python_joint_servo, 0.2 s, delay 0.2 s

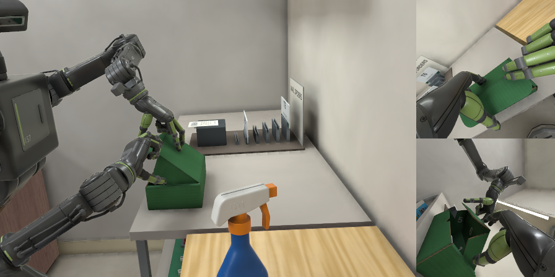R joints 16 40 -9 111 120 -49 -89, 464 -130 951, 57 68 -46, -16 64 75, 84, tips 15 -4 124, 24 96 125, 6 95 126, -10 41 64, -22 40 58. L joints 113 17 -101 107 78 -79 91, 449 -15 957, -10 0 -100, -100 2 10, 96, tips 15 10 124, 24 -103 125, 7 -104 125, -10 -40 66, -22 -39 60. Torso joints 329. Base. Camera 632 -1008 1272, -4 96 -29, 100 3 -7
right.servo_j([0.274, 0.706, -0.151, 1.942, 2.098, -0.858, -1.547])
right.gripper.move(0.084)
right.move_thumb(0.015, -0.004, 0.124)
right.move_index(0.024, 0.096, 0.125)
right.move_middle(0.006, 0.095, 0.126)
right.move_ring(-0.010, 0.041, 0.064)
right.move_little(-0.022, 0.040, 0.058)
left.servo_j([1.978, 0.293, -1.765, 1.872, 1.366, -1.374, 1.596])
left.gripper.move(0.096)
left.move_thumb(0.015, 0.010, 0.124)
left.move_index(0.024, -0.103, 0.125)
left.move_middle(0.007, -0.104, 0.125)
left.move_ring(-0.010, -0.040, 0.066)
left.move_little(-0.022, -0.039, 0.060)
torso.move(0.329)
base.move(0.000, 0.000, 0.000)

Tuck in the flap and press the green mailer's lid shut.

right.servo_j([0.489, 0.865, -0.294, 1.873, 2.028, -0.901, -1.174])
right.gripper.move(0.088)
right.move_thumb(0.015, -0.005, 0.124)
right.move_index(0.024, 0.098, 0.125)
right.move_middle(0.006, 0.099, 0.125)
right.move_ring(-0.010, 0.040, 0.065)
right.move_little(-0.022, 0.040, 0.059)
left.servo_j([1.988, 0.293, -1.782, 1.873, 1.380, -1.356, 1.592])
left.move_thumb(0.015, 0.011, 0.123)
left.move_index(0.023, -0.102, 0.126)
left.move_middle(0.007, -0.102, 0.126)
left.move_little(-0.021, -0.039, 0.060)
